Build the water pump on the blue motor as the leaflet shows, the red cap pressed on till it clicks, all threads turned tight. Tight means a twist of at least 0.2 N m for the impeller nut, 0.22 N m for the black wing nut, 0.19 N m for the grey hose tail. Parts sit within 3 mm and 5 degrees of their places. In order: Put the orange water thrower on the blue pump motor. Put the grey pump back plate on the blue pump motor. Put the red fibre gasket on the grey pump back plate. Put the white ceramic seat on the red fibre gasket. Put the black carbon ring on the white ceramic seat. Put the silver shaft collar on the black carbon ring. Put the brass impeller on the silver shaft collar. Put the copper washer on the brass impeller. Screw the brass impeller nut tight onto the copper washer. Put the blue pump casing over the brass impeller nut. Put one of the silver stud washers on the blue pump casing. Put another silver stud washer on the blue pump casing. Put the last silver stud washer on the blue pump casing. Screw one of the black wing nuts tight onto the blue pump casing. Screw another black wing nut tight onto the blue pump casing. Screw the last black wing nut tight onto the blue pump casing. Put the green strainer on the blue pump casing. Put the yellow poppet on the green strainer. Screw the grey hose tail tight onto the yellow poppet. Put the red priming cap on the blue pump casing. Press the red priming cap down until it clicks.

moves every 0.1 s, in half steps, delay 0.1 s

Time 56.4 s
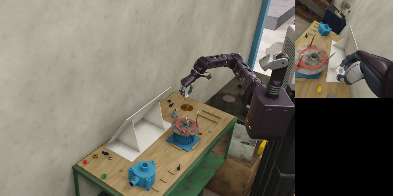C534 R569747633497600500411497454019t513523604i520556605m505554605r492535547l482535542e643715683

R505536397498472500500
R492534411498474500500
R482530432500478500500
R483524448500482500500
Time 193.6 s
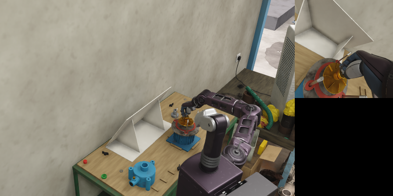C534 R566765606499600501434499576000t523548596i517550605m503552606r489546602l477548592e628714540

hold
Rt495504498i501487495
Rt493497501i501492497m501495497r500504500l500503501
Rt491482506i501504500m501504499r500512500l499510501
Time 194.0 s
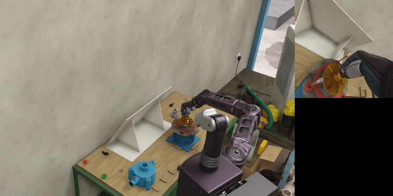C534 R566765607499600501434498575000t523548597i516549605m502550606r489544602l477546592e628714540

Rt490471508i501512501m500511500r500515500l499515500
Rt489469507i501513501m501512500r501510500l500511500
Rt488469505r500508500l501508499
Rt489475501m500503500l501505499
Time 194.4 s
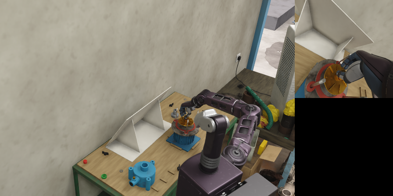C534 R566764605499600501434499575025t516523604i517561606m503561606r490559602l476560592e628714540

Rt497492500
R496498497t501503500l500502500
R502496498500492498500t503507501
R510498500498486498500t502506500
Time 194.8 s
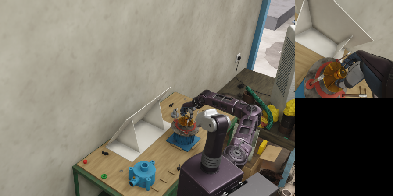C534 R567765606499600501434499575039t511511604i517563606m503563606r489563603l477565592e628714540

R512500500498488500500
R506498499500494500500
hold
hold
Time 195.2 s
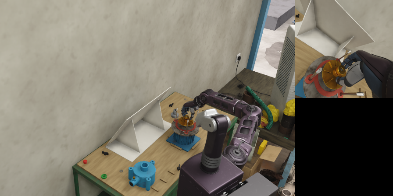C534 R569765607500600500429500571034t512516604i517563606m503563606r489563603l477565592e628715540

hold
hold
hold
R498500498
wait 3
R496500497498474500500t500505500i500494500m500494500r500494500l500495500
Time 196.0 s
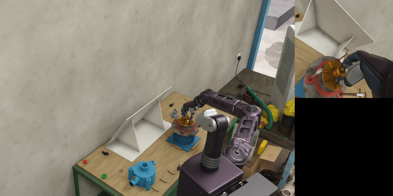C534 R568765606500600500429500571034t512516604i517563606m503563606r489563603l477565592e628715540

R496500497498454500500
R496500497500462500500i500494500m500494500r500494500l500495500
R498498498502484500500t500504500i500498500m500494500r500494500l500495500
Rt500504500m500494500r500494500l500495500
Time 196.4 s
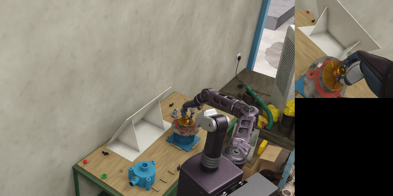C534 R568765607500600500415500553024t512521604i517558606m503556606r489556603l476559592e626716541

Rt500504500m500494499r500494500l500495500
Ri500495499m500498499l500493500
Rt501512497i500490498m501496498
Rt502521493i500486496m501493497
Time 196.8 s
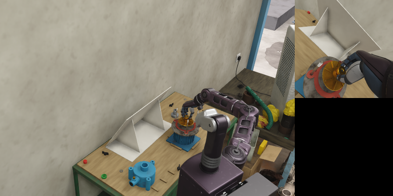C534 R568765607500600500415500553020t512523605i518557606m503554606r489550603l476552592e626716541

R499498494500506500500t502521492
R497498493500516500500t502518493i499488496r500499500
R496498491500526500500t502517494
R495498493500528500500t504520493i499487496m500492497
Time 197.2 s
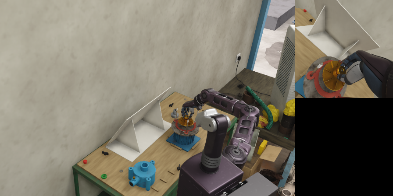C534 R568765606500600500419500559018t511524604i518556606m503554606r489549603l476550592e627716541

R497498493500528500500t506523491i499486495m500491496
R497498495500528500500t507525490i499485495
R497498495500530500500t508525490m501490496
R496496497500530500500t510525490
